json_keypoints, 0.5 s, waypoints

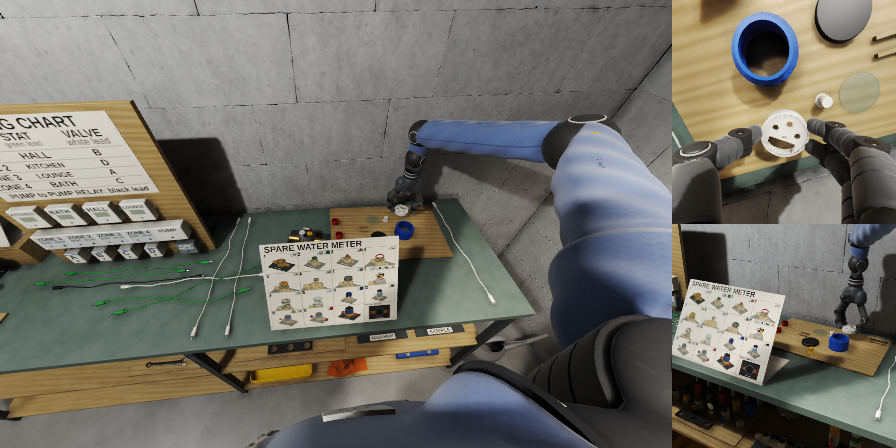R 840 -546 68, 1 0 -100, 56 83 0, 56, tips 0 -39 176, 15 38 178, -15 39 178. Base. Head -16 46. Camera 136 -31 822, 66 -19 -72, -28 -96 0
{"arm": {"points": [839.6, -546.3, 188.3, 819.3, -577.8, 68.2, 861.3, -515.0, 68.3], "thumb": [0.0, -39.5, 176.2], "index": [15.2, 38.3, 177.9], "middle": [-15.2, 38.8, 178.2]}, "base": [0.0, 0.0, 0.000], "head": [-0.279, 0.803]}

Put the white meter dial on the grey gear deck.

{"arm": {"points": [828.1, -380.0, 247.2, 816.3, -407.7, 127.1, 841.1, -352.3, 127.3], "thumb": [0.0, -29.8, 174.4], "index": [15.2, 31.0, 176.8], "middle": [-15.2, 30.3, 177.0]}, "head": [-0.277, 0.803]}
